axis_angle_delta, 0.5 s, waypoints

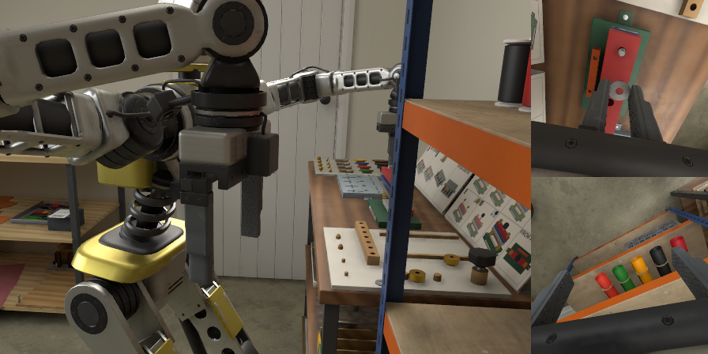R 291 -391 220, 0 0 -100, 0 100 0, 110. L 407 403 162, 0 -1 -100, -97 -26 0, 22. Base. Camera 464 -788 399, -31 92 -24, 94 33 2

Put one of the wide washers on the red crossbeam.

right position: 0.0 0.0 0.0
left position: -2.4 10.6 1.4; rotation: 0.86 0.43 0.28 0.3; gripper: 1.8
base: 0.0 0.0 0.0
